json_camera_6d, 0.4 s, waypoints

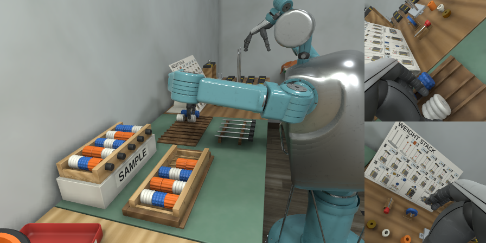R 379 -369 1196, 7 93 37, -80 -18 58, 96, tips 15 -12 123, 21 106 124, 4 106 125. L 45 -35 1137, 6 93 37, -33 37 -87, 29, tips 15 -17 124, 15 -77 126, 6 -43 74. Base. Camera 447, -7 -93 -37
{"right": {"position": [0.379, -0.369, 1.196], "rotation": [-0.599, 0.337, -0.727, -0.798, -0.175, 0.577], "gripper": 0.096, "thumb": [0.015, -0.012, 0.123], "index": [0.021, 0.106, 0.124], "middle": [0.004, 0.106, 0.125]}, "left": {"position": [0.045, -0.035, 1.137], "rotation": [0.941, 0.067, -0.331, -0.331, 0.371, -0.868], "gripper": 0.029, "thumb": [0.015, -0.017, 0.124], "index": [0.015, -0.077, 0.126], "middle": [0.006, -0.043, 0.074]}, "base": [0.000, 0.000, 0.000]}

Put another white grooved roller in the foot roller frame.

{"right": {"position": [0.379, -0.369, 1.195], "rotation": [-0.599, 0.337, -0.726, -0.798, -0.176, 0.577], "gripper": 0.096, "thumb": [0.015, -0.012, 0.123], "index": [0.021, 0.106, 0.124], "middle": [0.004, 0.106, 0.125]}, "left": {"position": [0.045, -0.024, 1.141], "rotation": [0.941, 0.067, -0.330, -0.331, 0.372, -0.867], "gripper": 0.028, "thumb": [0.015, -0.018, 0.124], "index": [0.015, -0.076, 0.126], "middle": [0.006, -0.044, 0.074]}, "base": [0.000, 0.000, 0.000]}
